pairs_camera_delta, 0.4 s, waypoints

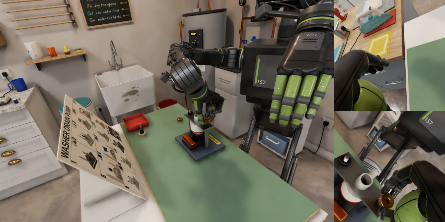R 136 29 601, 13 87 48, 71 -42 57, 18, tips 14 30 124, 24 63 125, 6 63 125, -10 42 56, -22 41 51. L 243 -14 355, 12 86 49, 64 -45 62, 96, tips 15 12 123, 21 -106 124, 4 -106 125, -13 -107 122, -28 -104 102. Base. Camera 496, -12 -86 -49

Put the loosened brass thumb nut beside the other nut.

R: position x=+1 y=-3 z=-2 rotation rx=-3.5 ry=-23.5 rz=-13.0 grip=-15 thumb thumb_x=+2 thumb_y=+8 thumb_z=-2 index index_x=-1 index_y=-5 index_z=-1 middle middle_x=+0 middle_y=-7 middle_z=-2 ring ring_x=+0 ring_y=+0 ring_z=+0 little little_x=+0 little_y=+0 little_z=+0 | L: position x=+1 y=+0 z=+0 rotation rx=+0.0 ry=+0.0 rz=+0.0 | base forward=+0 left=+0 turn_left=+0.0
